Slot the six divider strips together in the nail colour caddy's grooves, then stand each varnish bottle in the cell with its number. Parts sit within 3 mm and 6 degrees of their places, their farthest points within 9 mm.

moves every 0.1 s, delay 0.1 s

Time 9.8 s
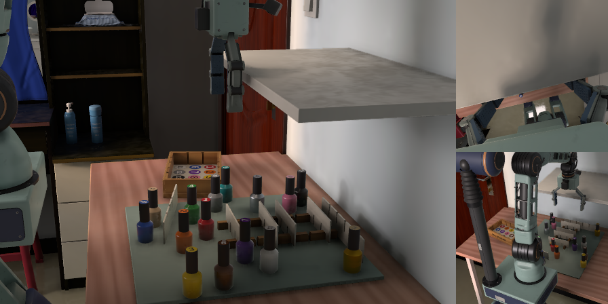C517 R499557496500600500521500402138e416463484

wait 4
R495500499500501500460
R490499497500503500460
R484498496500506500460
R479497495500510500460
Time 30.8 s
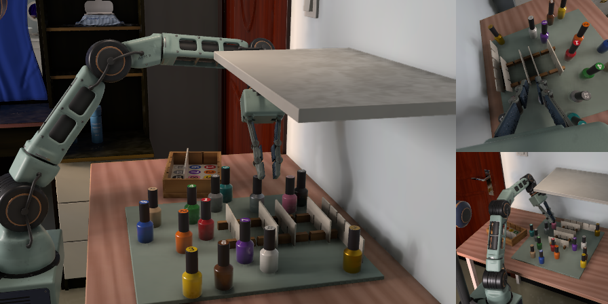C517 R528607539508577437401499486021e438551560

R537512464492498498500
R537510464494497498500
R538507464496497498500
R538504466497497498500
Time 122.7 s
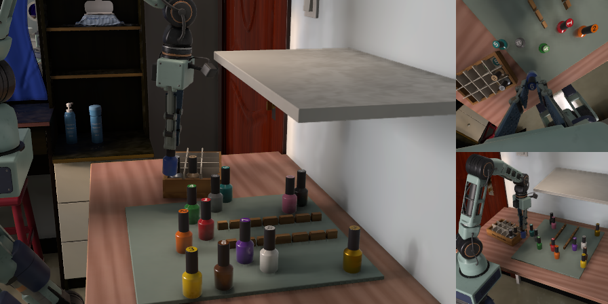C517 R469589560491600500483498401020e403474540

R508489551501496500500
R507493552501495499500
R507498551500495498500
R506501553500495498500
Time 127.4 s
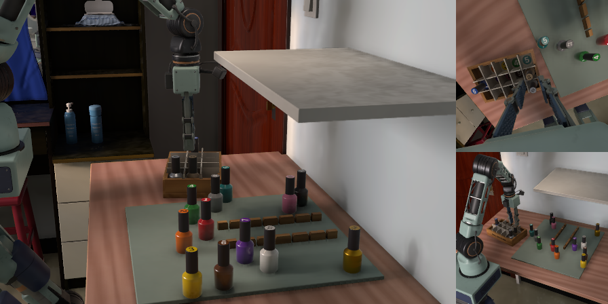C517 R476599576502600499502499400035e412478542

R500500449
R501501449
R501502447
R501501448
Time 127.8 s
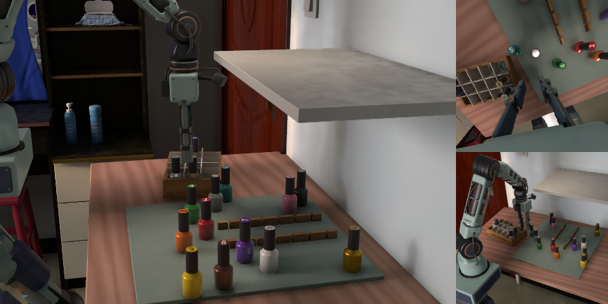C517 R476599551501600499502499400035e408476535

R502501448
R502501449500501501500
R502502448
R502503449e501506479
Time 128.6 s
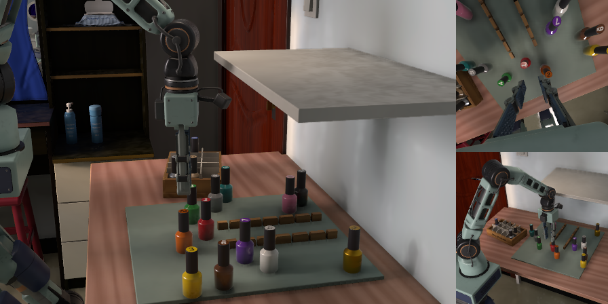C517 R478602507500600500502500400035e408480518

R501508483
R501505493499500500500
hold
hold
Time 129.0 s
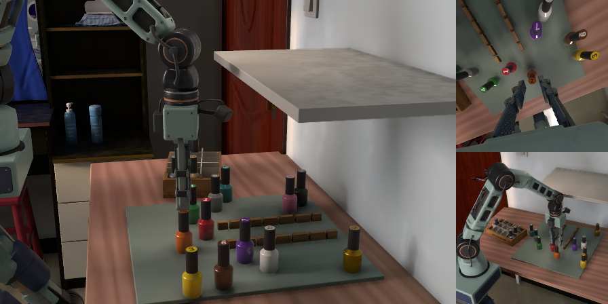C517 R478604502500600500502500400035e409482516

hold
hold
hold
R500506500
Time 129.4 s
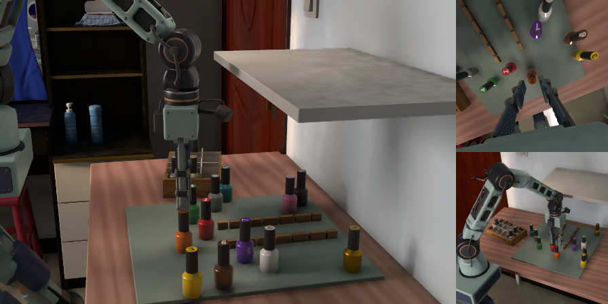C517 R478604503500600499502499400035e409482516

R499512500
R499516500
R500516500
R500513500
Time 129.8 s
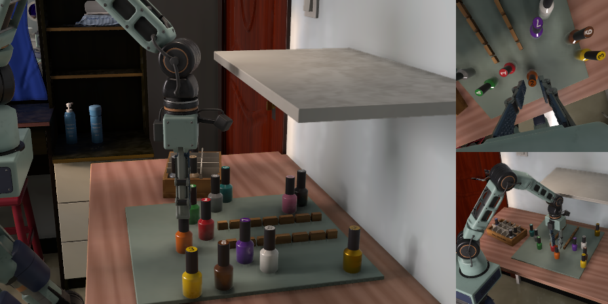C517 R478610503500600499502499400035e412484515

R500508500
hold
hold
R500500500500500501480
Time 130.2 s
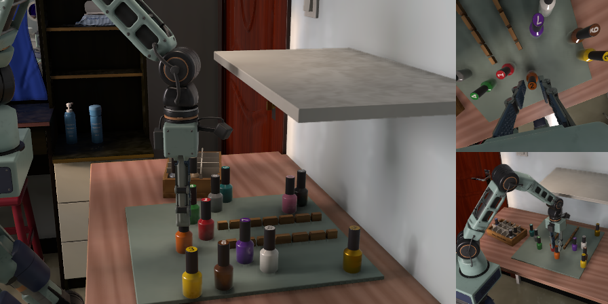C517 R478612503499600499502499400035e413485515

hold
hold
hold
hold
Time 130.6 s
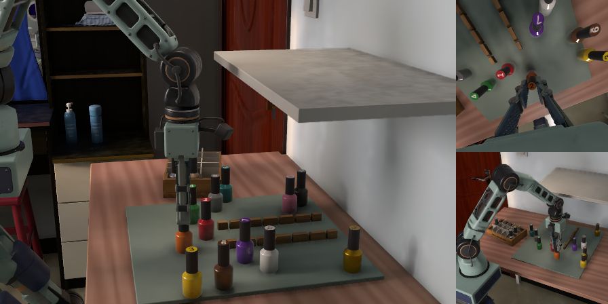C517 R478612503499600499502499400020e414485515

hold
R500500500500500500492
hold
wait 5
R500492500
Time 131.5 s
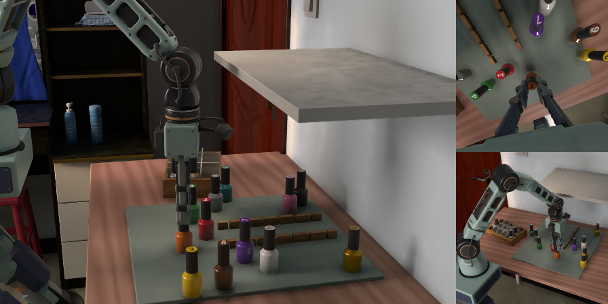C517 R478612503499600499502499400020e414485514

R500484501
R500481504
R498481508
R494484522500500501500
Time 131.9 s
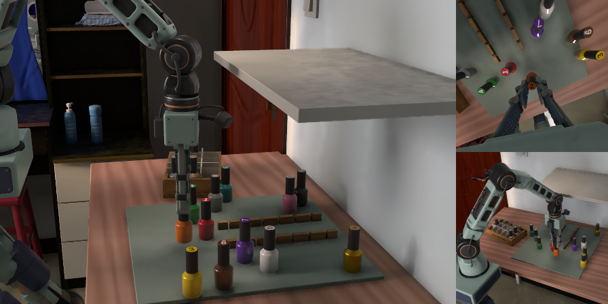C517 R477605504499600499502499400020e410482517

R491487537500500502500
R489489548500501503500e492491519
R488489550500501503500e492492518
R489488551
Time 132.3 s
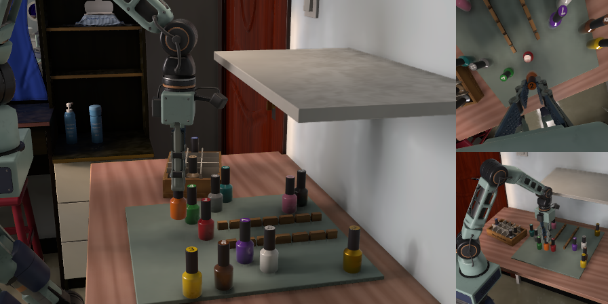C517 R473600523496600499501499400020e406477526

R491487553501500502500
R494486552
R496485552
R498484552
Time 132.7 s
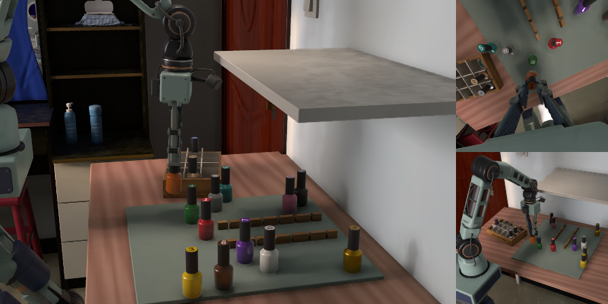C517 R470594546494600499501499400020e403474534

R502484552
R506485552500500499500
R508487551
R511489551501500498500
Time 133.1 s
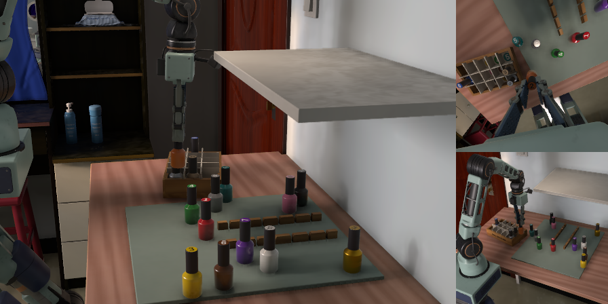C517 R472587569495600498501498400020e405475541

R514493550501499498500
R516498550e525512511
R517502552501499499500e529515513
R517507550501500498500
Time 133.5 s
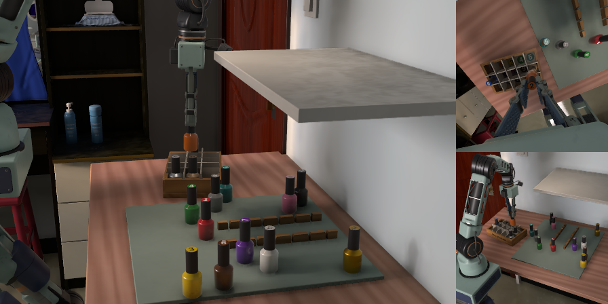C517 R480586593497600498502498400020e415480547

R517511549
R517516547501499498500
R515518542
R510516530
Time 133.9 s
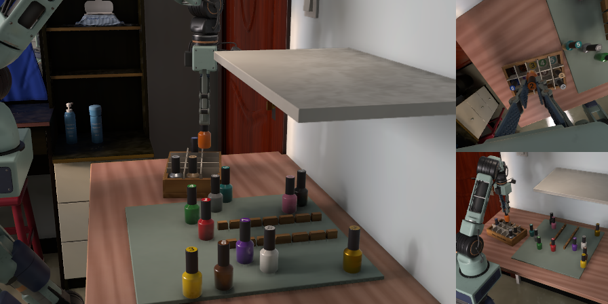C517 R486592611499600499502499400020e427489558

R506512516
R503507506
R501502501500500499500
hold
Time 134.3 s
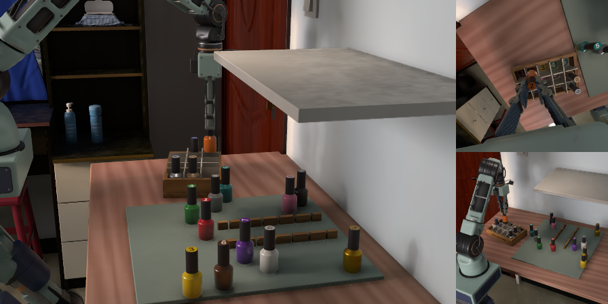C517 R488596616500600499503499400020e430492561

hold
R500504499
R500509500500500501500
R500515500
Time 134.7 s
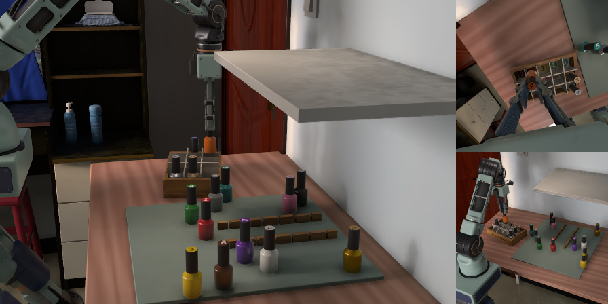C517 R488598616499600499503499400020e430493561

R500519500
R499521499
R500521500
R500516500e507507499
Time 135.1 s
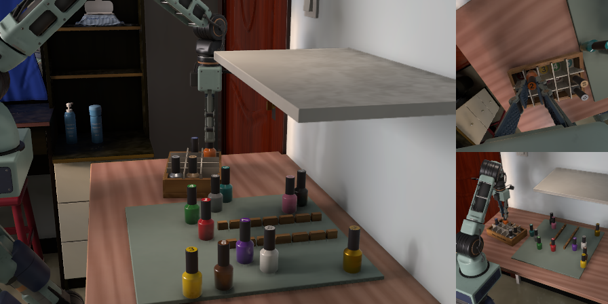C517 R488606615499600499503499400020e433496562

R500512500
R500507499
R500504500500500500510
R500502500500500500507
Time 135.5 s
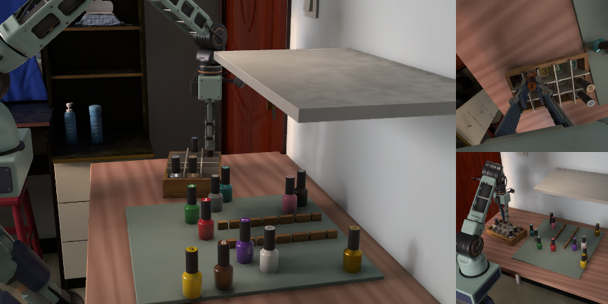C517 R488610615499600499503499400023e435497562

hold
hold
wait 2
R500492500
R500484500
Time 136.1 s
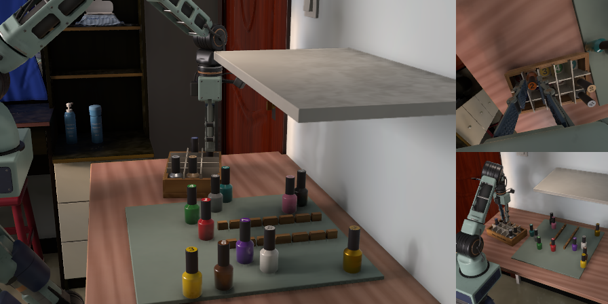C517 R488610615499600499503499400027e434497562

R501479497500500499500
R502480491500500499508
R504484477500500498500
R507488462500500497500
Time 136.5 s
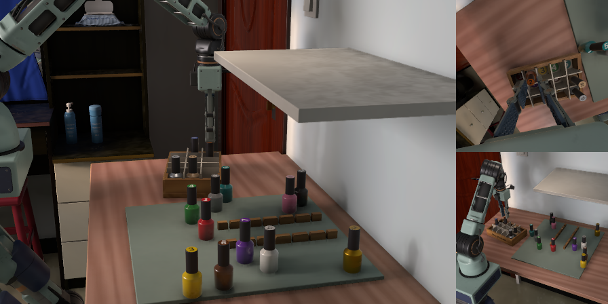C517 R489602613501600499503499400029e430492558

R509493452500501495500
R510498449500501494500
R511500447500501494500
R511502446500501494500
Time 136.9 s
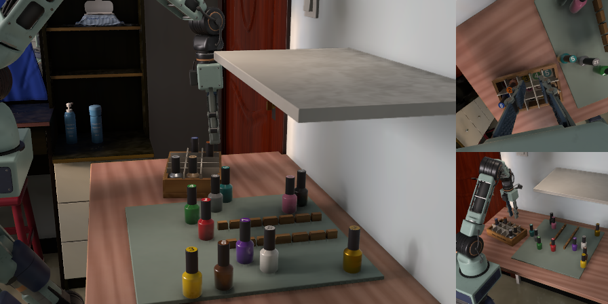C517 R492599592509600499502499400035e423485548

R511504447500501494500e489493476
R509506454500500495500
R507508468
R504509483499500499500
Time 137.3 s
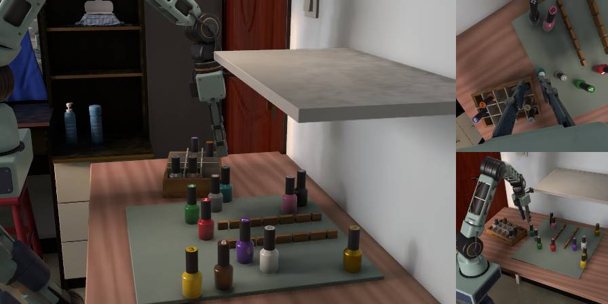C517 R497601570516599500501500400035e420483539

R502507493
hold
hold
hold
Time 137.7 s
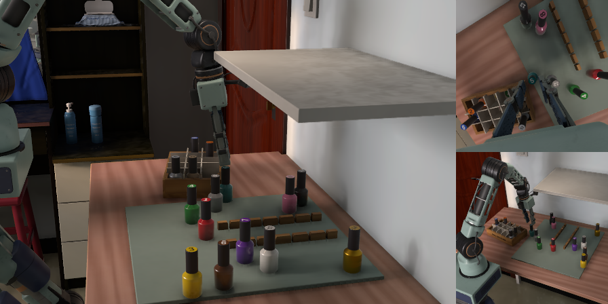C517 R497604568517599499501499400035e421484539

hold
R501506500
R501512500
R502517500
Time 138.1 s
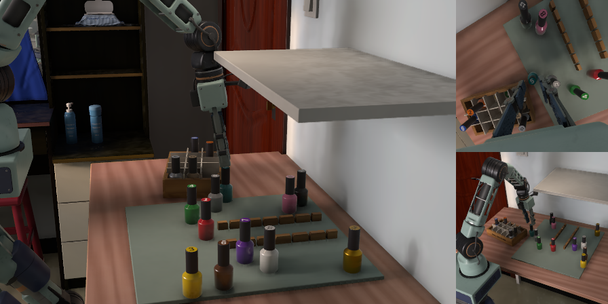C517 R498606568517599499501499400035e422485540

R501517500
R501514500
R501508500
R500504500
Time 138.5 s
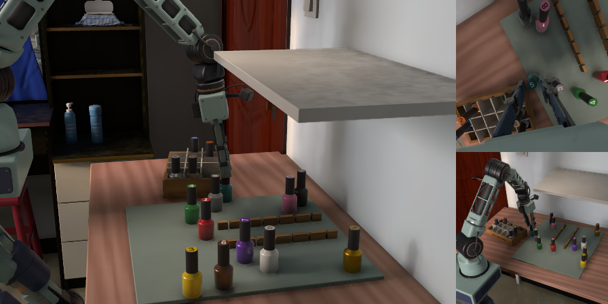C517 R498612568517599499501499400035e425487540

hold
hold
R500499500500500499480
hold
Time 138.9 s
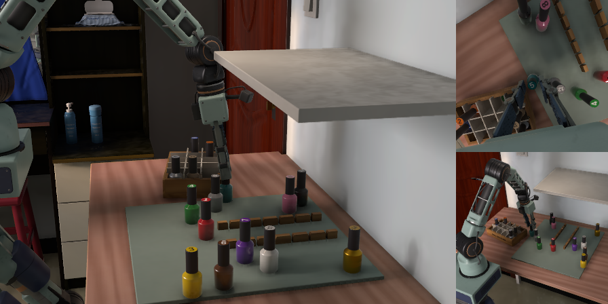C517 R498612568517598499501499400035e425487540

R500500500
hold
R500501500500500501492
hold
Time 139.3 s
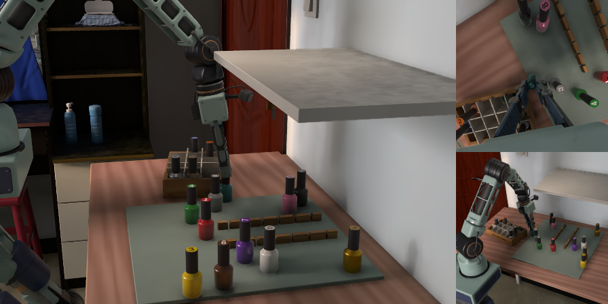C517 R498612568517598499501499400020e425487540

R500501500500500500492
hold
hold
R500493500
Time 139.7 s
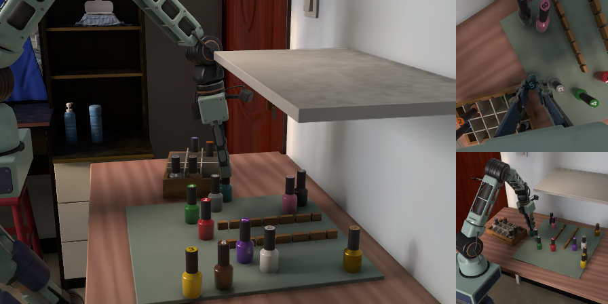C517 R498612568517599499501499400020e425487540

R499484500
R498473502
R495468505
R489470514
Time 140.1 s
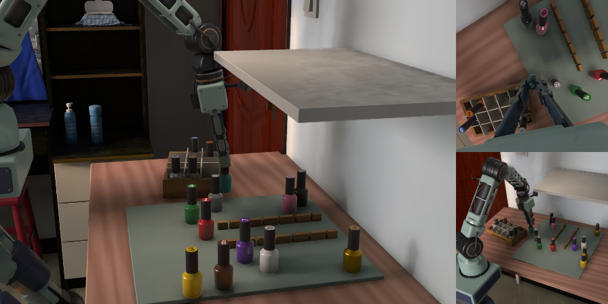C517 R496600569517598499501499400020e420483540

R485476523500499500500
R482483530
R482491531
R488499523
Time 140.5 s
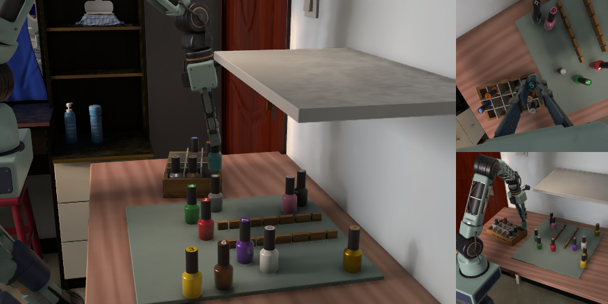C517 R490594580518598499502499400020e413478545

R494505512
hold
hold
hold
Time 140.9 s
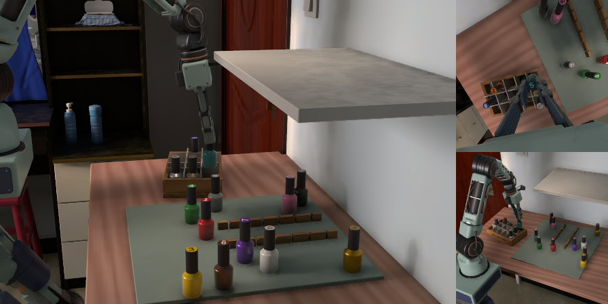C517 R488596583517598499502499400020e413479546

R500504500
R500509500
R500515500e509505498
R500519500
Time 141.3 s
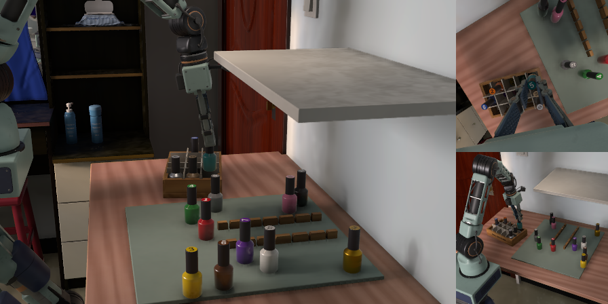C517 R488599583517598499502499400020e416480546

R500522500
R500520500
R499516500
R500511500
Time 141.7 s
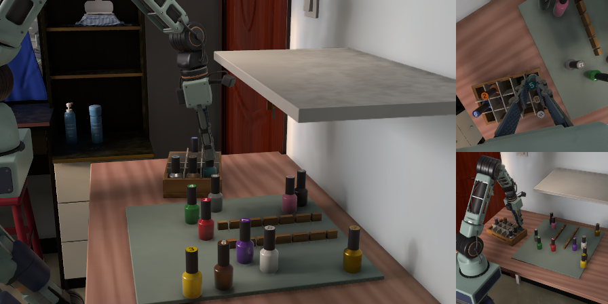C517 R488609583517598499502499400020e420483547

R500507500
R500505500500500500510
R500503500500500500507
hold
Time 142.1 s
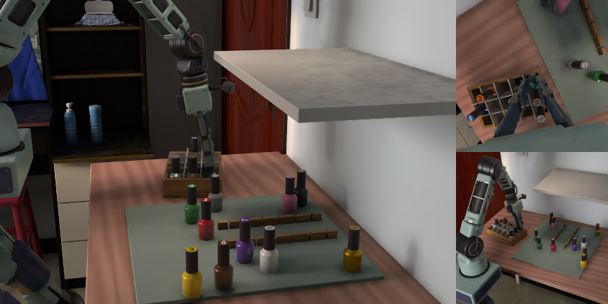C517 R488610584517598499502499400028e421484548

hold
hold
hold
R500492500
R500485500
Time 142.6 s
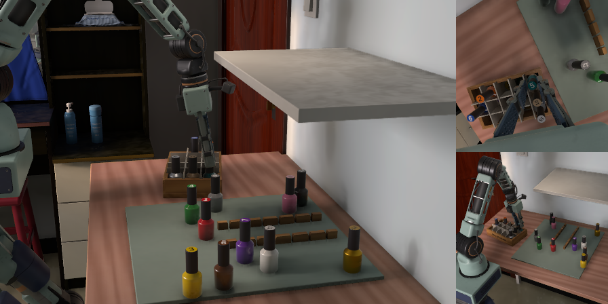C517 R488609583517598499502499400027e421483548

R499480498
R499480493500500500507
R499482480500500499500
R498488467500499498500
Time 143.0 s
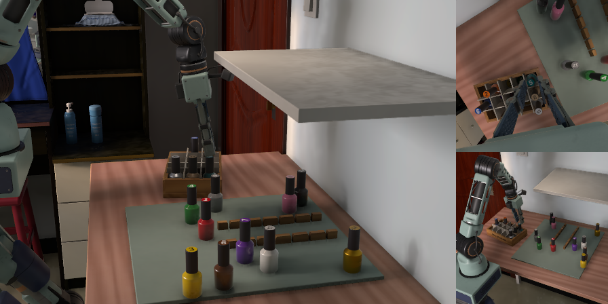C517 R488601579518598499502499400034e415479545

R497494457500500497500
R497498451500500497500
R499500447
R500501447
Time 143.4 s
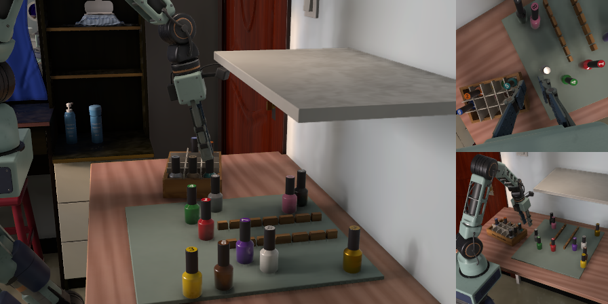C517 R487599556522598500502499400034e407476538

R501502447e494500477
R503500448
R505500446500500501500
R506500447500500502500
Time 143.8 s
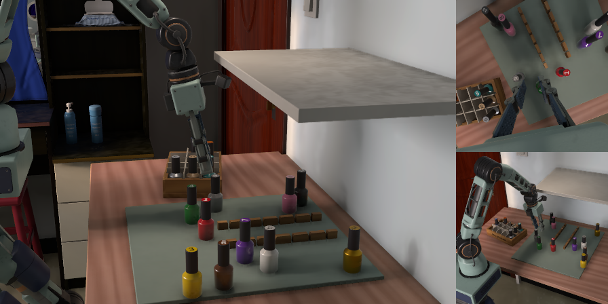C517 R488600533520598500503500400034e405476528

R507500447
R507500448499500501500
R507500447499500502500
R507500448
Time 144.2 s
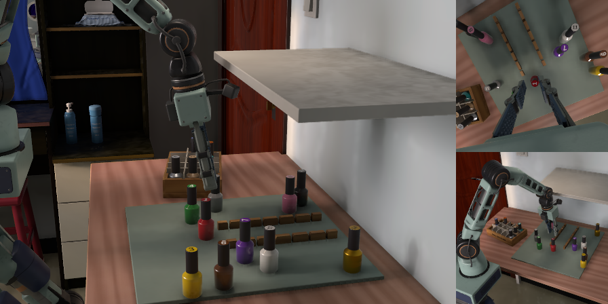C517 R491600510518598500503500400034e407480518

R507500448
R507500447e504514474
R507502448499500501500e505516473
R507503448
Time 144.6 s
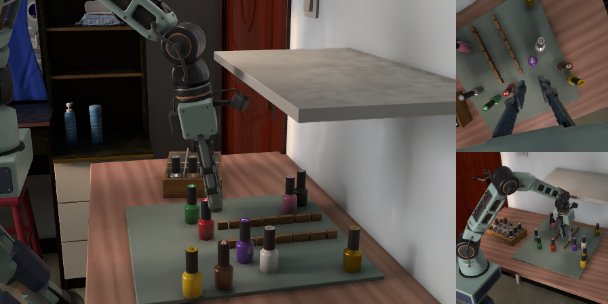C517 R494600487516599500503500400034e409486506

R507504450
R506505453
R505508467
R503508481
